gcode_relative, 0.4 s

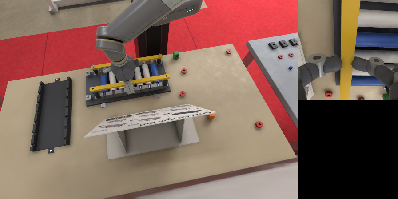R 314 -267 955, -2 11 -99, -98 20 5, 13, tips 0 -21 157, 30 95 176, 0 15 159, -30 95 176. Base. Camera 730 -322 1594, -42 14 -90, 38 92 -3

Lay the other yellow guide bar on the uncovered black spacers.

G91 G1 X1.0 Y-1.0 Z-2.7 A0.0 B0.0 C0.0 S0.0
